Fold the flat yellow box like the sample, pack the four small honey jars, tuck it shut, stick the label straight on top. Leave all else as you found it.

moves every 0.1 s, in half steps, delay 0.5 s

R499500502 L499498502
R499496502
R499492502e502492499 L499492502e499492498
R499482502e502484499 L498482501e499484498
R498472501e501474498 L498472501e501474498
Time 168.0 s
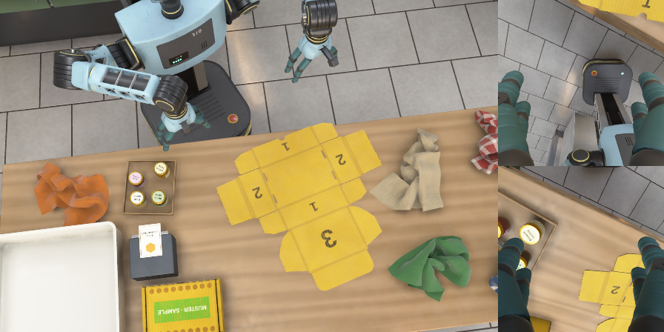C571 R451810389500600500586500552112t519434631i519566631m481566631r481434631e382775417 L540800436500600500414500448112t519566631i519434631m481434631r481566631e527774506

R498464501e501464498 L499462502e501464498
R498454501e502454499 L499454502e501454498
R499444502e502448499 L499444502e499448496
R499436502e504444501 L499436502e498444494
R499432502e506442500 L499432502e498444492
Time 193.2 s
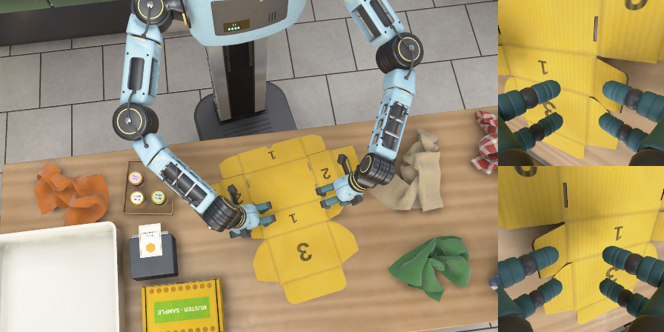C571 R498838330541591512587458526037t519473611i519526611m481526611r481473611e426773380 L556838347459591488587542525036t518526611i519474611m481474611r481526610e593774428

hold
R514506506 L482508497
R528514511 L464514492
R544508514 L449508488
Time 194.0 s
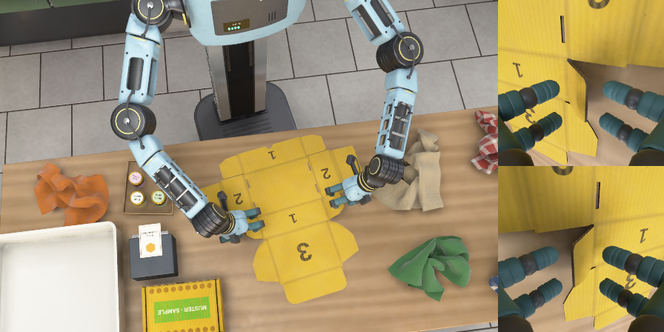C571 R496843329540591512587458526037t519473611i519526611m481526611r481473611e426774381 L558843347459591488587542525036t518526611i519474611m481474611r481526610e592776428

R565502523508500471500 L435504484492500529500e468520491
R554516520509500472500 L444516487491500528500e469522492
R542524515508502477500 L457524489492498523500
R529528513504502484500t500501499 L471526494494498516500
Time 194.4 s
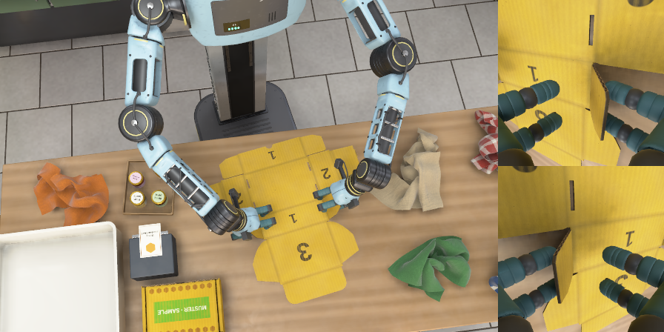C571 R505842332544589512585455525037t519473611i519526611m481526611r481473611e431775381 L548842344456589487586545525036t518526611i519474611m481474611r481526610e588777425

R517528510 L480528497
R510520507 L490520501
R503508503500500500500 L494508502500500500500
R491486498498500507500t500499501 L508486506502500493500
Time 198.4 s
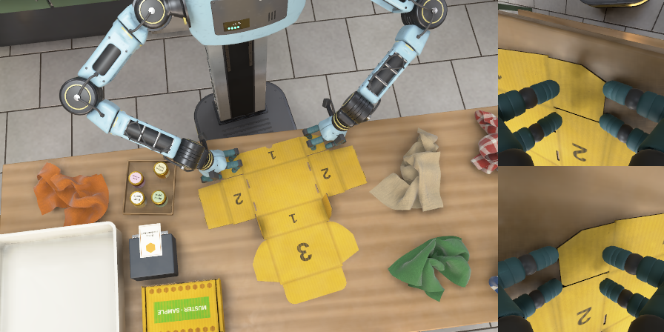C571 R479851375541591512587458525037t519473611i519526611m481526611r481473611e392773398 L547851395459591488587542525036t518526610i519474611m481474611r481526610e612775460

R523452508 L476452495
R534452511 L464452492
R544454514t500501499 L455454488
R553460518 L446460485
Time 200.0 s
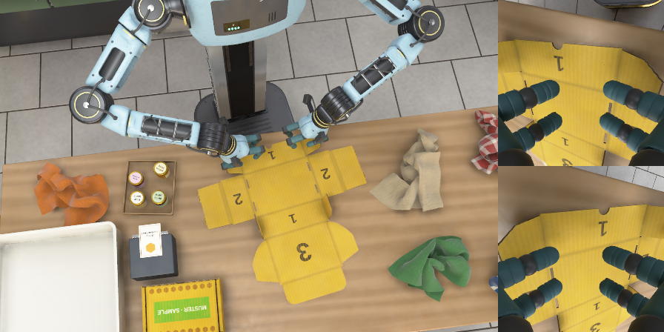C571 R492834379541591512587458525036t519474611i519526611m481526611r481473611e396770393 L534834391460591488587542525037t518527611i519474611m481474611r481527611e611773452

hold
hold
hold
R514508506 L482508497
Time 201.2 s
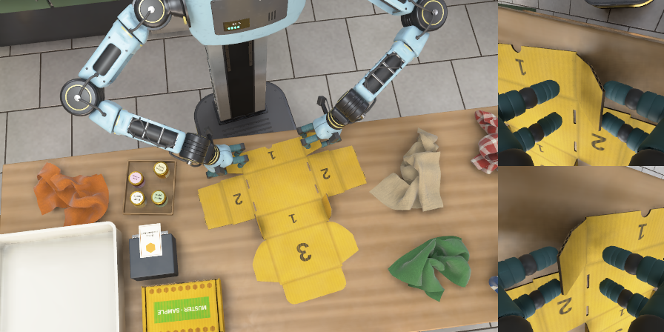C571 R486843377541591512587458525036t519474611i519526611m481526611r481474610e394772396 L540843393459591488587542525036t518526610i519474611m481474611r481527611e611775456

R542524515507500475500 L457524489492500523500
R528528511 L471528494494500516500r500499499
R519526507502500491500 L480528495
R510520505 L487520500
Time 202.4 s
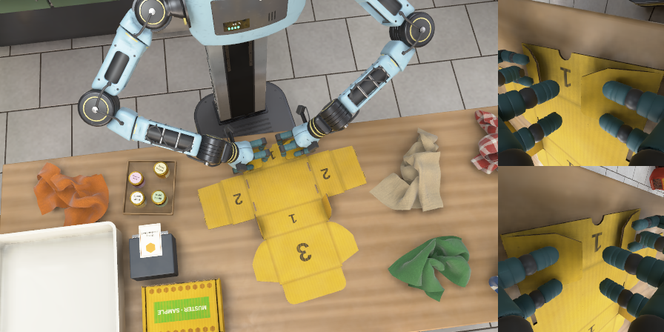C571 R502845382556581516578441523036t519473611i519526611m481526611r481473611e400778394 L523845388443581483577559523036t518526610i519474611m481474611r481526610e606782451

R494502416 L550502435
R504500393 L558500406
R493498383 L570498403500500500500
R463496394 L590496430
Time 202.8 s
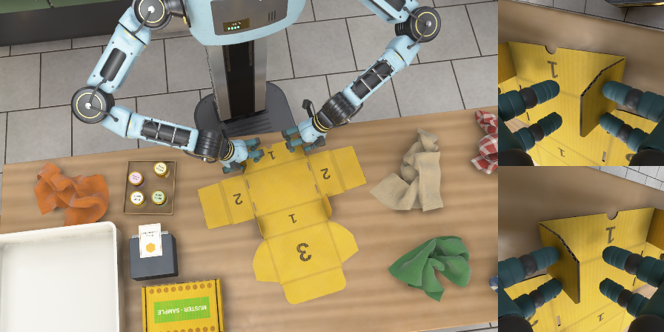C571 R493842379544589513585454525036t519473611i519526611m481526611r481473611e398774393 L532842391456589487585546525036t518526611i519474611m481474611r481527611e609777451

R428496410499502498500 L608496464497500503500e517482514
R402500428499502496500e468482513 L622500496e527478534
R388506443 L627504513497500503500
R382512451499500496500 L628512523
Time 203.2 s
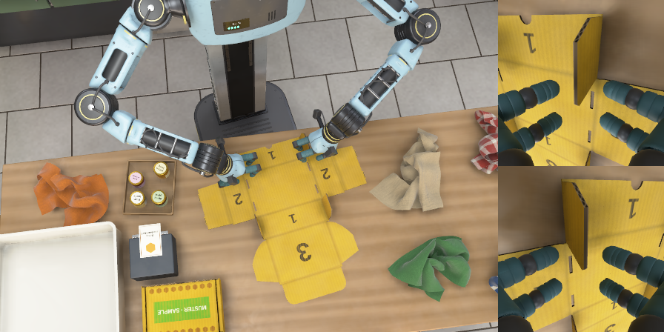C571 R492843364541591512587457526036t519473611i519526611m481526611r481473611e403774390 L541843379459591489587542526037t518527611i519474611m481474611r481527611e607777447

R386516458501500496500 L620516527499498502500
R417512472 L586514525
R452508487
L517504510500500500500
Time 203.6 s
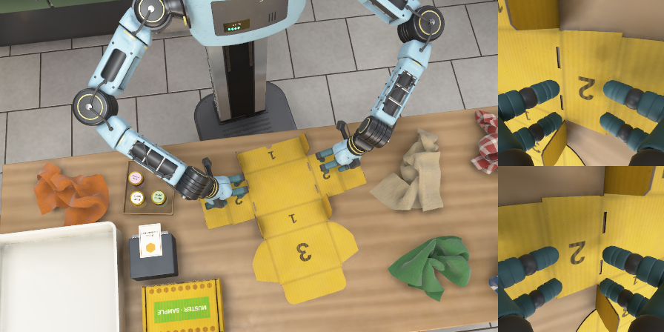C571 R479843351542590512586456525036t519473611i519526611m481526611r481473611e399772391 L559843375458590488586544525037t518527611i519474611m481474611r481527611e610774451

L505500503
hold
hold
R504512505499500502500 L496512501499500498500
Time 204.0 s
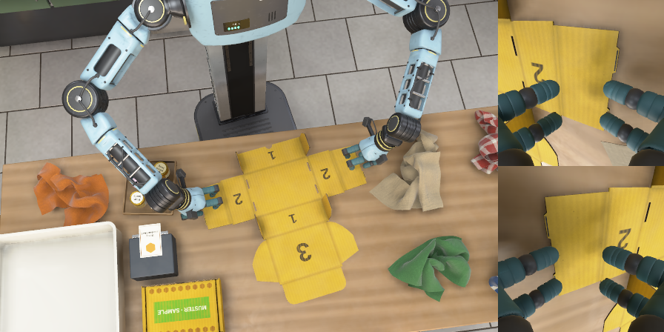C571 R465845345544589513585454525036t519473611i519526611m481526611r481473611e394771395 L575845378456589487585545525037t518527611i519474611m481474611r481527611e613772457

R506524507499500504500 L492526500501500496500
R508530506 L492532500
R507528504499500502500 L491528498
R510518505 L487518498
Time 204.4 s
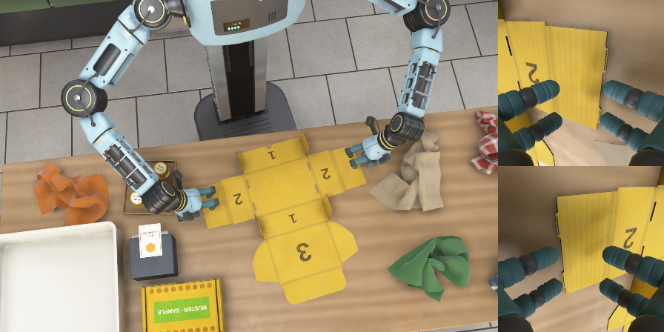C571 R464845345544589513585454525036t519473611i519526611m481526611r481473611e394771395 L575845378456589487585545525037t518527611i519474611m481474611r481527611e613772457

R514510506 L485508498
R515502508 L485502498
R512498507 L485500500
R509490504 L489492499
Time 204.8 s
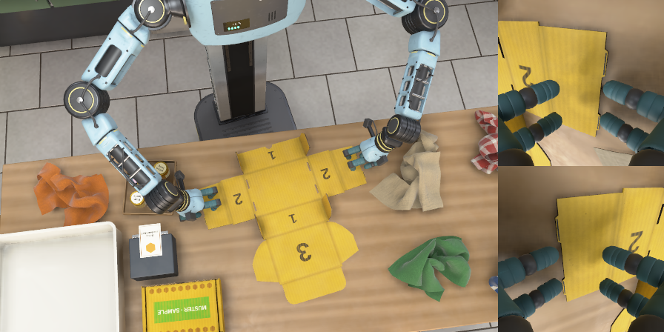C571 R465849346542590512586456525036t519473611i519526611m481526611r481473611e396772394 L574850378458590488586544525037t518527611i519474611m481474611r481527611e612774456

R509482504 L489484499
R512472505 L487472498r500499499
R514462506t500502498 L483462499t500499499
R519458509t500503497 L479458498t500498498
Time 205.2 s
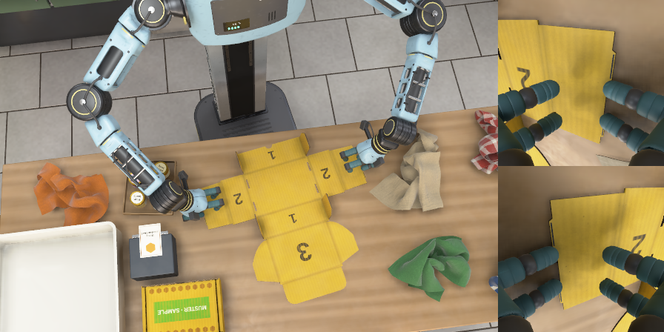C571 R466851346542590512586457526037t519473611i519526611m481526611r481473611e397773394 L573850377459590488586543526036t518527611i519474611m481474611r481527611e611775455

R526456511 L472456496
R535456513t500503497 L464458492r500498498
R542460515t500503497e507488488 L455460490e497490482
R548466515 L449466488499502504500e496492478
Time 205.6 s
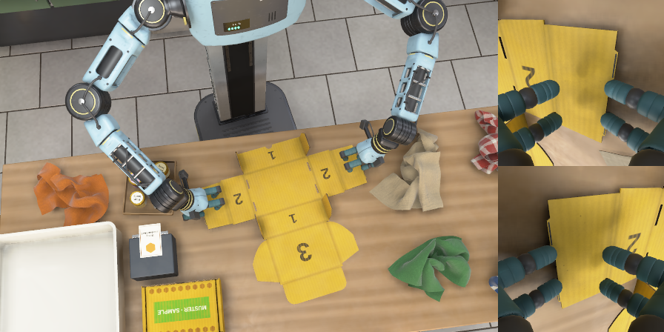C571 R467847346541590512587457526039t519471613i519526611m481526611r481473611e396772394 L572847377459590488587543526038t518528612i519474611m481474611r481528612e612774455

R546472514t500501499 L452472487
R521490507r500499501 L476490495
R493508498t500499501 L503508503
R471524492 L526526509
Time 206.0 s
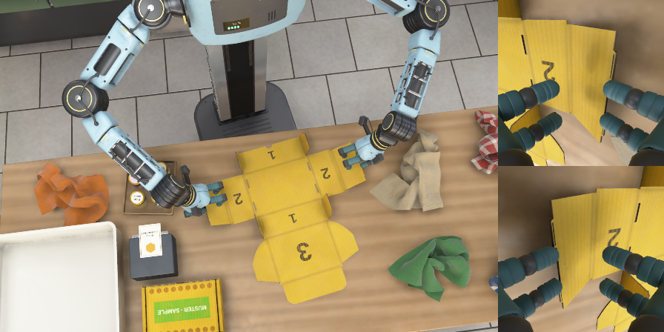C571 R471840348541590512587457526035t519475610i519526611m481526611r481474611e396770393 L569840376459591488587542526036t518526610i519474611m481474611r481526610e612772454

R461534488t500499502 L535534513t501502502r500502502
R455530488t500499502r500498502 L544530514
R453516495 L543514511t500502502r500502502
R468480534501500496500t500499501 L525474478499500504500
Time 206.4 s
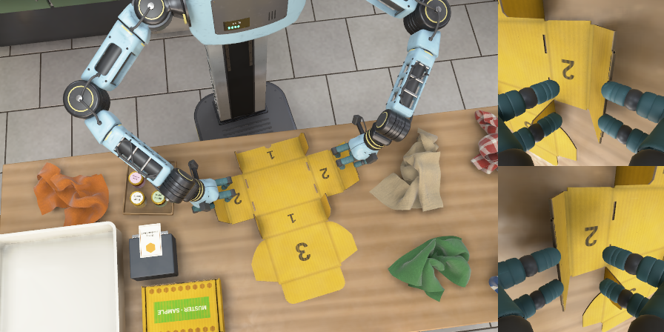C571 R474837349541590512587457526035t519475609i519526611m481526611r481475610e396769392 L565837375459590487586543525035t518525609i519474611m481474611r481525609e612770453

R490446580502500493500r500501499 L496438443496500507500
R513424615503500489500r500501499 L468418411491500513500
R531422628505500488500 L450418392486502515500t500499499r500500499
R563442625506500486500t500500499 L438442380477504515500
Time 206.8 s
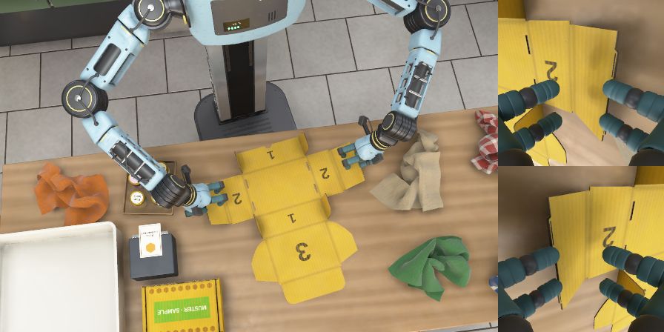C571 R468841347542590512586456525036t519474611i519526611m481526611r481473611e395770394 L571841377458590488586544525036t519527611i519474611m481474611r481526611e613771456

R594464616506500486500e500498500 L430464374469504515500
R619482607506498484500 L423482370461504516500
R632492603506498484500 L420492369458502514500
R635496600506498484500 L418500370456502515500
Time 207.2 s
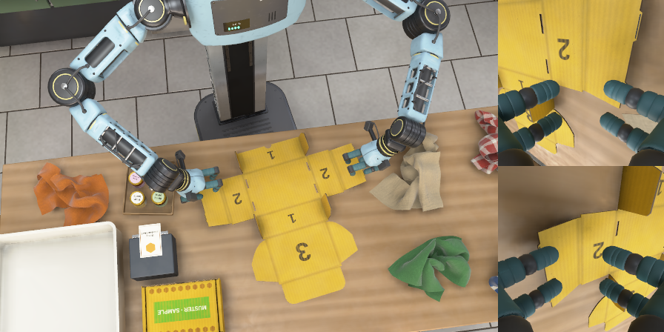C571 R468832361546588512584452525037t519473611i519526611m481526611r481473611e385764402 L569831365452587485583550523037t519527611i519474611m481474611r481527611e610771448

R637498600506500484500 L423512377458502514500
R637498600506500484500 L439552405467500509500
R639500599505500482500e592562457 L460590441477500507500
R639500599505500482500 L480586473
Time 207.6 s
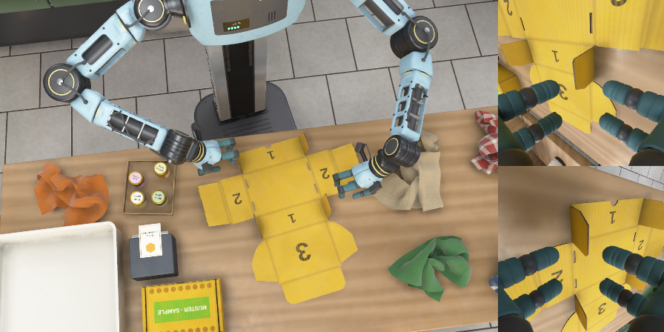C571 R485828378552584515580446524036t519474610i519526611m481526611r481474611e387766400 L557826344444578472579560511036t519526610i519474611m481474611r481526610e600774435

R641500599503500482500
R641504597504500484500
R638516593504500484500
R623550571
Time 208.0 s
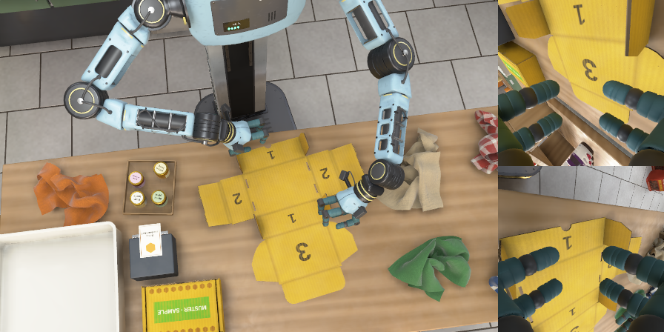C571 R506828393559579517576439522036t519474610i519526611m481526611r481474611e399775393 L546832326439568459575567498036t519526610i519474611m481474611r481526610e584780424

R604580549502500491500
R568574526
R536546515
R512520507
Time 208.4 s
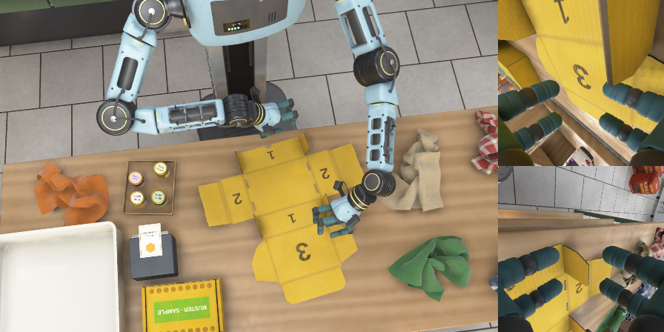C571 R529829408565573519570432521036t519474610i519526611m481526611r481474611e417786389 L545839325438566457574567496036t519526610i519474611m481474611r481526610e579782423

hold
hold
hold
hold
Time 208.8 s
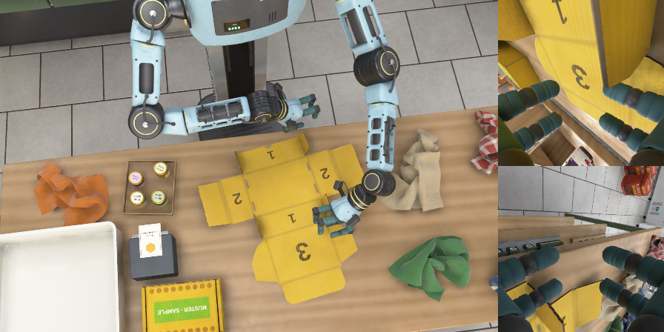C571 R542839413568571520568429520036t519474610i519526611m481526611r481474611e429794392 L546839325438566457574567496036t519526610i519474611m481474611r481526610e579782423

hold
R500504494 L495504512
R500508487 L492508521e518504513
R503508480 L489506526e524506518
R505502480 L491502526
R505494482498502499500 L490492524500500500500
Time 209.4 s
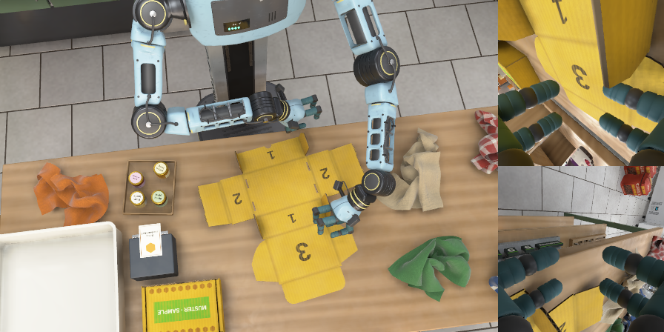C571 R543840414568571520568429520036t519474610i519526611m481526611r481474611e430795393 L546839325438566457574567496036t519526610i519474611m481474611r481526610e579782423

R503484482496500499500 L492484523
R505476482493500498500 L491472526496500499500
R506470477491500498500 L490468530493500498500
R508468471491500496500 L488464537489500497500
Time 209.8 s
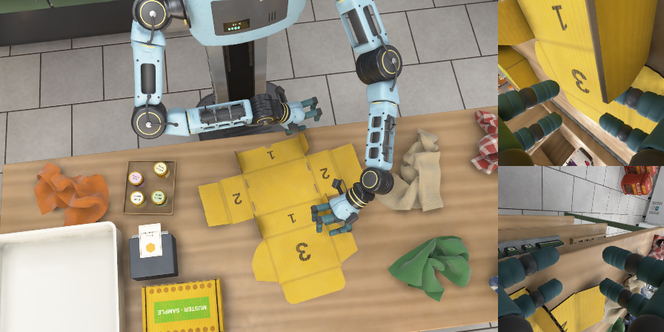C571 R543841412568571520568429520036t519474610i519526611m481526611r481474611e430794392 L544840327439566457574567496036t519526610i519474611m481474611r481526610e583783426

R509466466489500497500 L487464541486500496500
R509468460489500497500 L485466548484500496500
R512470457489498497500 L484468553486500496500
R513474452489498497500r500499501 L481472558489500499500
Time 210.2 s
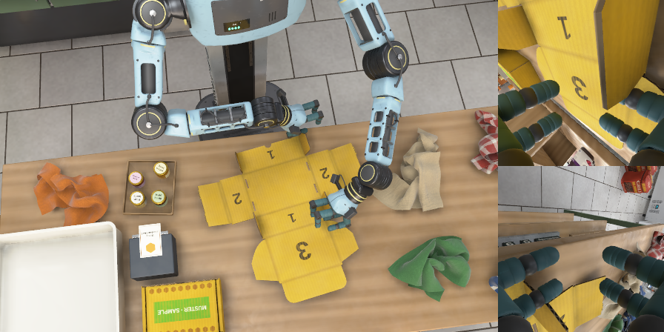C571 R544839409568571518567429521036t519474610i519526611m481526611r481474610e430793391 L544837330439566456575566496036t519526611i519474611m481474611r481526610e589783430

R514478448489498497500 L480476560494500500500
R514486448489498497500r500498501 L478482561
R513490452491500496500 L478490561503500503500e531486535
R509496466493500496500 L476502561510500505500
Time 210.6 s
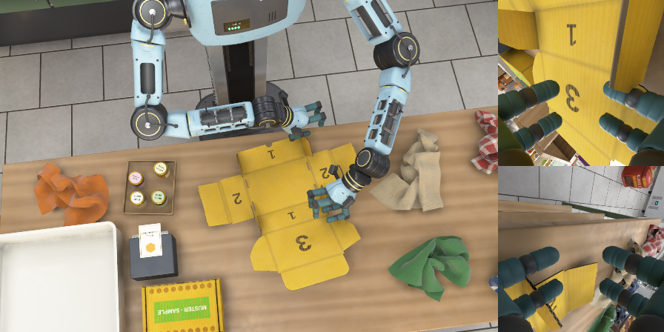C571 R545834403570571514567430525036t519474610i519526611m481526611r481474610e431790389 L542832336441564451577563490036t519527611i519474611m481474611r481526610e597782437

R504496484r500497501 L477512559515500508500
R494496514502498499500r500496502 L478522554518502511500t499501501
R484494544505500503500 L479528548520502513500
R469500572507502510500 L483528540520502513500r500501501
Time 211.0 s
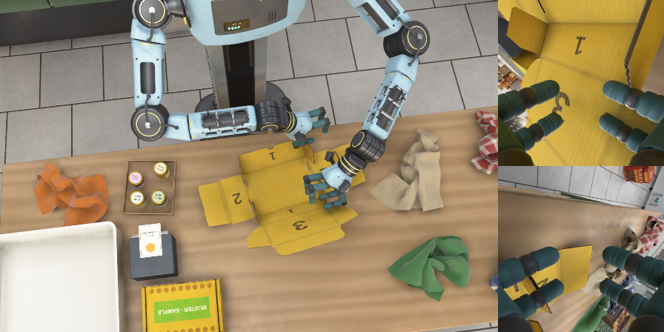C571 R548831395570570510566430529036t519474610i519526611m481526611r481475610e433788387 L539828345441562448577562487036t519526610i519474611m481474611r481526610e603781443

R453508582502504522500e491506505 L485526534518502513500t500503502
R438522566492506536500e501498498 L487518527522502512500
R428532540481508549500r500500499 L490510522526502511500t501504502
R424540518473512558500r500501499 L493504512541502513500
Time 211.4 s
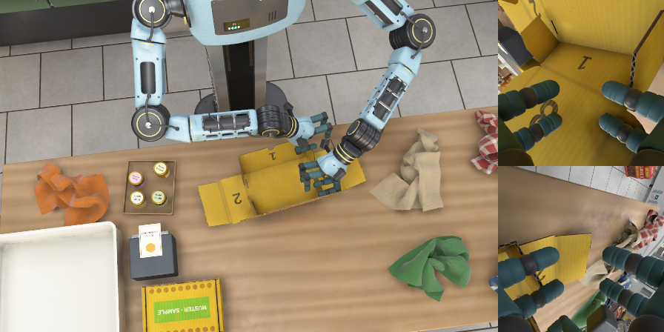C571 R548830394571570509565430530036t519474610i519526611m481526611r481475610e432787387 L536829354439564453575566492035t518525610i519474611m481474611r481526610e605780447

R421544506468512561500 L495498506551500517500
R421546502465512564500 L497498503544500514500t500499499
R422550498466512564500 Lr500504502
R433562492469512557500 Lr500505503
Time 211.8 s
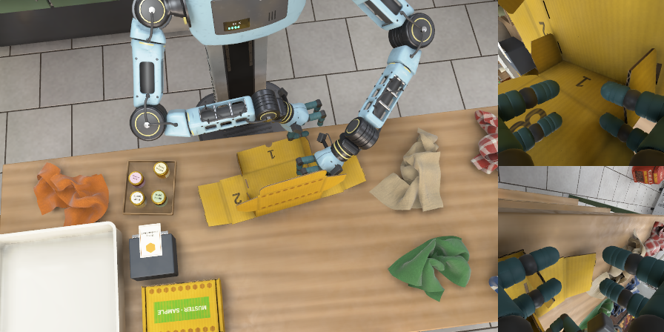C571 R541832405561579507574440529036t519474610i519526611m481526611r481472612e432788387 L534832359434565461570571500035t518526611i519474611m481474611r481526610e604781447

R447574488474510545500 Lr500506503
R466560489484506530500 L497502503503500503500r500507504
R481536493 Lr500508504
hold
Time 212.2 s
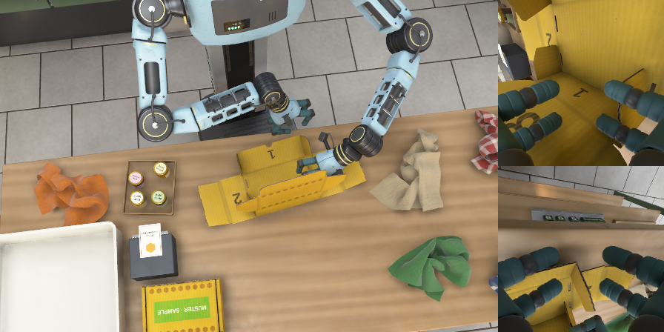C571 R528840406533594489591472531036t519474610i519526611m481526611r481473611e439787386 L534832360430567476566574516037t518527611i519474611m481474611r481523609e602781442

Lr500508504
Lr500508504
Lr500509504
R498500499
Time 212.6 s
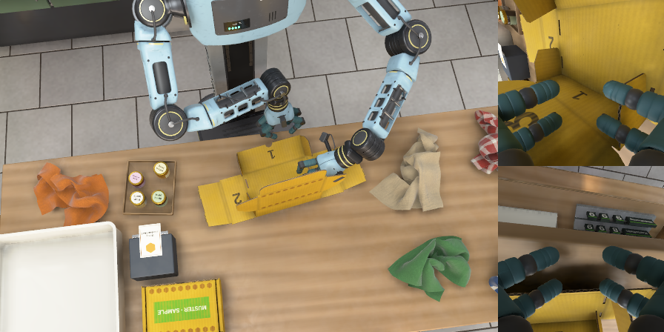C571 R520850404509597476596498528036t519474610i519526611m481526611r481473611e445788388 L534832361429567479565574518036t518526611i519474611m481474611r481524609e602781442

R500508492 Lr500509504
R502516485498500501500 Lr500509504
R503508482 Lr500510504
R503494482496500499500
R505478476493500498500t500499501
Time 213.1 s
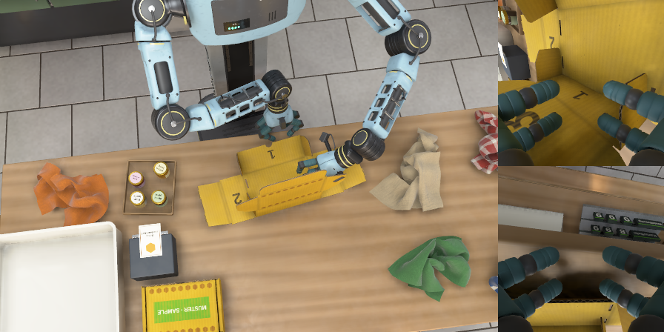C571 R519851404508597475596500528036t519474610i519526611m481526611r481473611e445789388 L534831361429567479565574518036t518526611i519474611m481474611r481525610e602781442

R506466471491500496500 Lr500510504
R509462460488500495500
R511464453489500497500
R513468450491502498500m500501501
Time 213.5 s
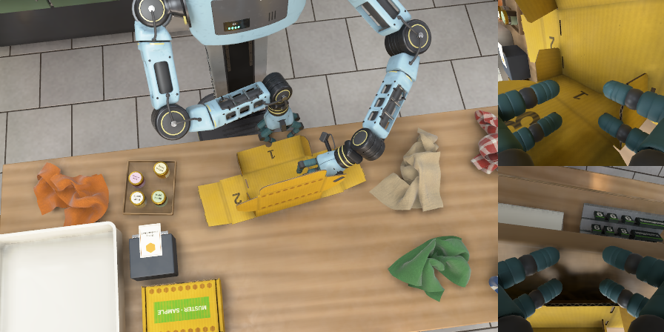C571 R519852401507596475596500528036t519474610i519526611m481526611r481473611e445788388 L534831361429567479565574518036t518526611i519474611m481474611r481525610e602781442

R513474452496502499500
R512480455e503478489
R510486462 Lr500510504
R506492471 L497506503505500503500
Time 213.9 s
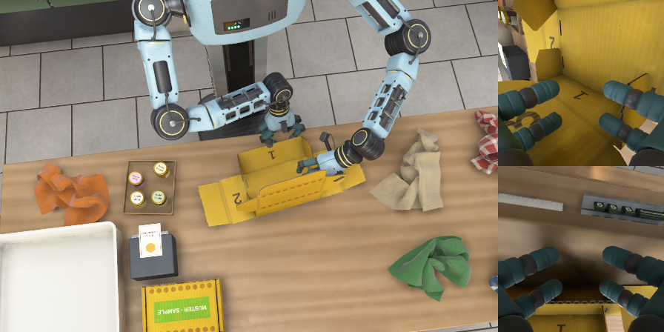C571 R521847397509595470596500529036t519474611i519526611m481526610r481473611e445786386 L534831361429567479565574518036t518526611i519474611m481474611r481526611e601781442

R505494482 L495506504510500505500
R503496489 L493506504514500506500
L490506507517500508500
L486508517
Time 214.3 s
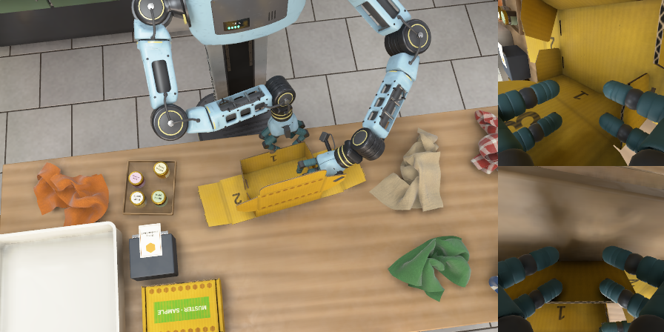C571 R523843390510594467596500528036t519474611i519526611m481526611r481473611e445783384 L534831361429567479565574518036t518526611i519474611m481474611r481526611e601781442

Rm500501500 L486512523
L484516525503498503500
L486518525499500502500
Rm500501500 L489518518497500503500
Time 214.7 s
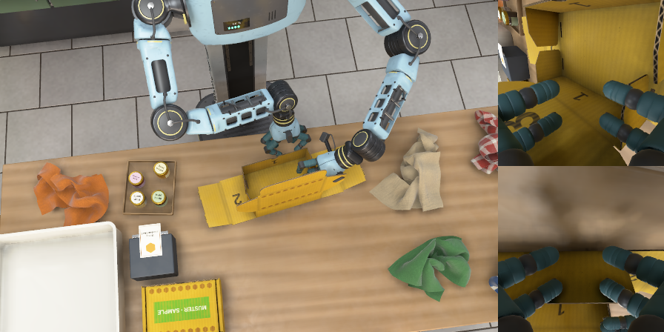C571 R523843387510594467596500528036t519474611i519526611m481526611r481473611e445782384 L533831361429568482564574521036t518526611i519474611m481474611r481526611e601781441

R494496502 L491516511497500503500
R468482511508500498500 Lr500507502
R437466518516498497500 Lr500506501
R402464506528498496500 Lt501503502
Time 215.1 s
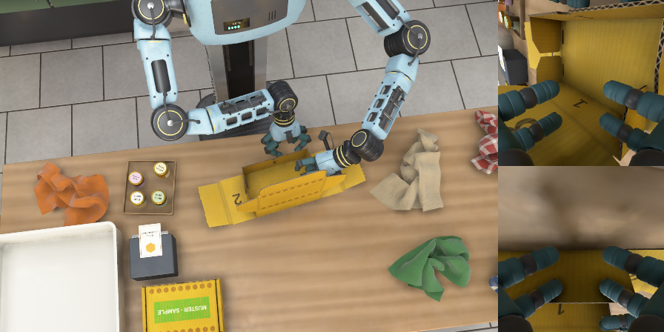C571 R524843387510594467596500528036t519474611i519526611m481526611r481473611e445782384 L532831363428568483564573524036t518526611i519474611m481474611r481526610e601781442

R377468486536496494500 Lt501504502
R364476469541496492500m500500499 Lt500505503r500505500
R359478460543496492500m500499500 Lt500505503
R357480454540498488500m500499500 Lt500505503r500505500
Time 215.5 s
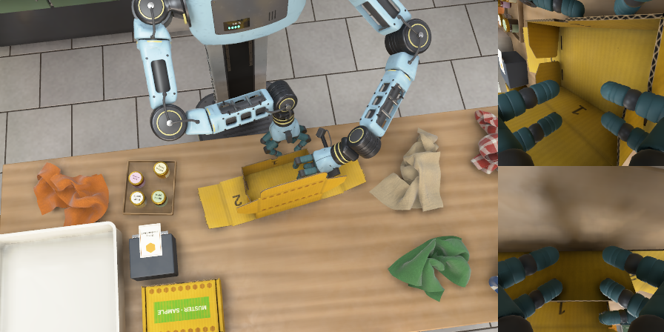C571 R521841387510594469596499528036t519474611i519526611m481527611r481473611e441781383 L531832365429568483564573522034t518524609i519474611m481474611r481528612e602781443

R360480449534498482500m500500501 Lt500505503r500505500
R362480442526498476500m500501500
R368482432518498470500
R382492418512500469500 Lt500505502
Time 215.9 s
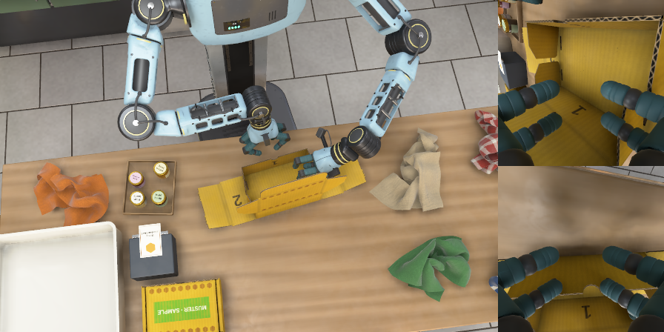C571 R503837386514598488595490529036t519474611i519526611m481526611r481473611e416776384 L531832365429568483565573522035t519525610i519474611m481474611r481528612e602781442

R402502399509500472500
R426514382506502477500
R448528371503500482500e518510482
R470554382502500487500e540526465
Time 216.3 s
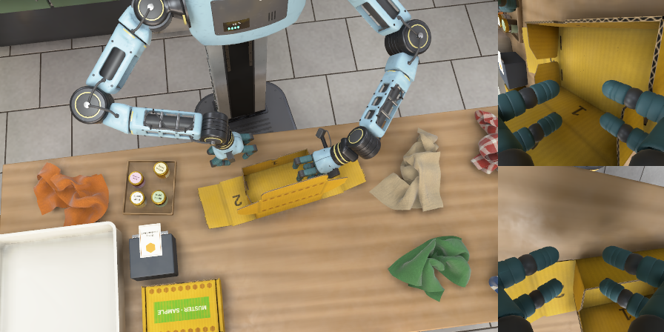C571 R481834378524597506593475528036t519474611i519526611m481526611r481473611e392767396 L531832365429568483565573522036t519526611i519474611m481474611r481527611e602781442

R486574402502500491500
R495564439 Lr500506501
R500540471 Lt500504501
L498512507
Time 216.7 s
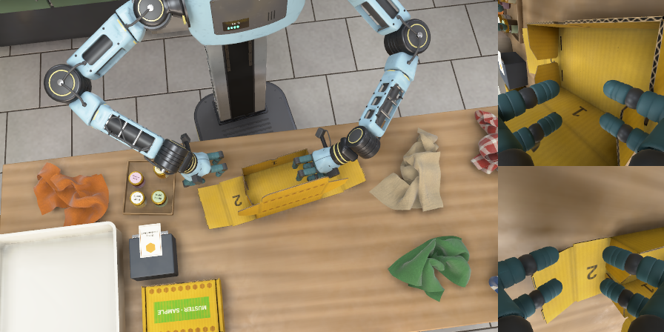C571 R466834361539591512588459526036t519474611i519526611m481526611r481473611e387765400 L531832365429568483565573522037t519527611i519474611m481474611r481526611e602781442

hold
R502502501498500501500
Lr500507502
R501500502
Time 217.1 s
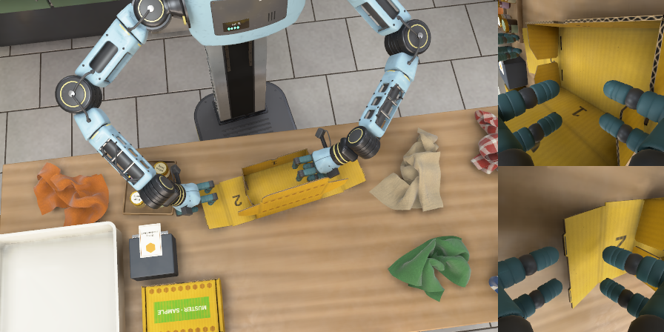C571 R463844346544589514585454525036t519474611i519526611m481526611r481473611e393770395 L531832364429568483565573523037t519527611i519474611m481474611r481526610e602781442

R502502501499500498500
R508514498502498491500
R517526495504498484500 Lr500507502
R536526502504498486500
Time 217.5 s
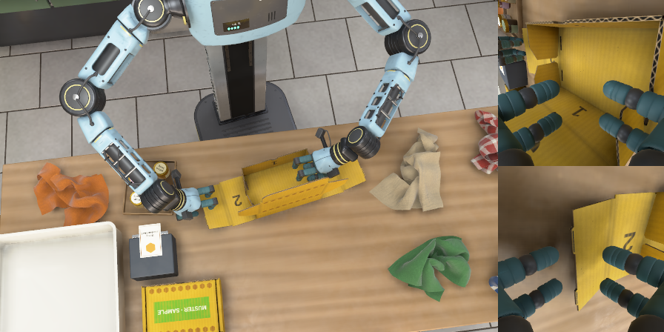C571 R463845346544589513585455525036t519474611i519526611m481526611r481473611e394770395 L531832365429568483565573522036t519526611i519474611m481474611r481526610e602781442

R551514510502498493500
R552486514499500502500 Lr500507502
R541460513496500507500
R537444512496500509500
R539440514
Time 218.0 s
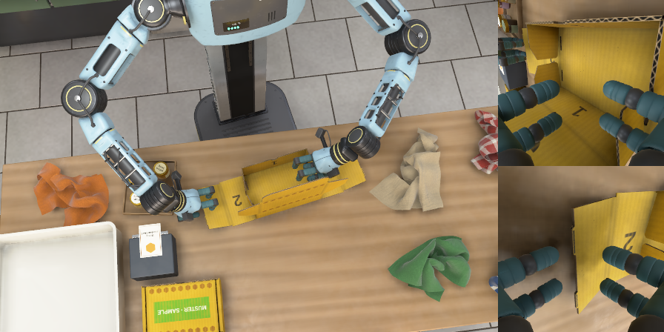C571 R464848345548587514583450525036t519474611i519526611m481526611r481473611e396773394 L531832365429568483565573522036t519526611i519474611m481474611r481526610e602781442

R558444519502500499500
R574444524504500491500
R587442529507500479500e519498486
R592438530509500472500e518500489 Lr500507502
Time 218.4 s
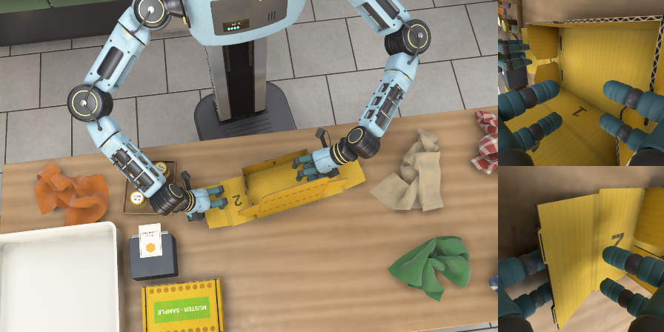C571 R472846347547587514583451526036t519474611i519526611m481526611r481473611e397772393 L531832365429568483565573522036t519526611i519474611m481474611r481526610e602781442

R592440531509500468500e519506488
R590448530509500468500e522512489
R576462526509500472500
R560474520508500477500
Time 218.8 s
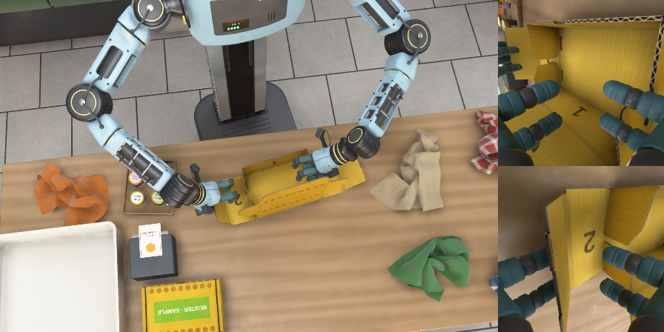C571 R481837349548586515583450525036t519474611i519526611m481526611r481473611e399771391 L530832365429568483565573522036t519526611i519474611m481474611r481526611e602781442

R537486514
Lt499504502
R507498504501500496500
hold
